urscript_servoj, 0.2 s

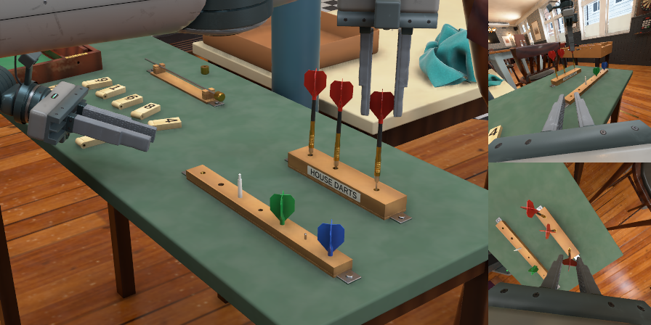R joints 92 16 -89 45 -90 93 -24, 805 -190 1008, 0 -1 -100, 80 -60 0, 33. L joints -1 19 -21 134 -155 49 -4, 544 59 921, 77 -59 -26, -61 -80 0, 24. Torso joints 723. Base. Camera 156 -1024 1432, 41 80 -44, 88 -47 -2
servoj([1.6097, 0.2725, -1.5582, 0.7791, -1.5674, 1.6166, -0.4153]) # right
rq_move(190) # right
servoj([-0.0259, 0.3282, -0.3609, 2.3377, -2.7085, 0.8545, -0.0645]) # left
rq_move(207) # left
set_torso([0.723])
set_base([0.000, 0.000, 0.0000])

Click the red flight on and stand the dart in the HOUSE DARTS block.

servoj([1.6004, 0.2748, -1.5596, 0.7831, -1.5698, 1.6076, -0.4135]) # right
rq_move(255) # right
set_base([0.000, 0.000, 0.0001])
